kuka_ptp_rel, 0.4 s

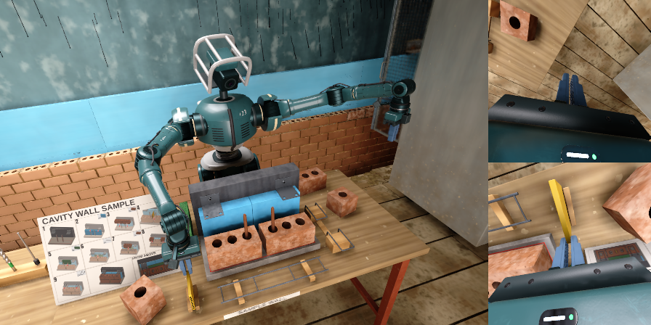R joints 94 27 -116 47 -71 74 17, 622 -288 832, 1 0 -100, 0 -100 0, 7. L joints 127 70 -114 55 93 -106 3, 420 621 1045, -1 0 -100, -36 93 0, 5. Torso joints 326. Base. Camera 1222 -205 1555, -84 19 -51, 27 96 -7

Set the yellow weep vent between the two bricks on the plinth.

R: PTP_REL {A1 9.83, A2 0.80, A3 -1.49, A4 9.33, A5 2.45, A6 4.91, A7 7.03}
R: GRIP(0.0)
L: PTP_REL {A1 -0.06, A2 -0.10, A3 -0.01, A4 -0.12, A5 0.04, A6 0.01, A7 -0.03}
L: GRIP(7.4)
